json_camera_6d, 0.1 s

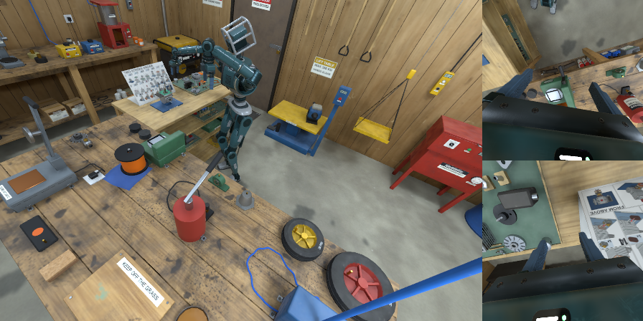R -672 -895 2042, -23 64 73, -54 53 -65, 62. L -201 -473 1225, -12 71 69, 42 67 -61, 110. Base. Camera 1887, 12 -71 -69
{"right": {"position": [-0.672, -0.895, 2.042], "rotation": [0.805, 0.549, -0.225, -0.545, 0.535, -0.646], "gripper": 0.062}, "left": {"position": [-0.201, -0.473, 1.225], "rotation": [0.901, -0.213, 0.377, 0.416, 0.671, -0.614], "gripper": 0.110}, "base": [0.000, 0.000, 0.000]}

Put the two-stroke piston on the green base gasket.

{"right": {"position": [-0.689, -0.911, 2.100], "rotation": [0.832, 0.542, -0.116, -0.470, 0.579, -0.667], "gripper": 0.062}, "left": {"position": [-0.201, -0.473, 1.225], "rotation": [0.901, -0.213, 0.377, 0.416, 0.670, -0.615], "gripper": 0.110}, "base": [0.000, 0.000, 0.000]}
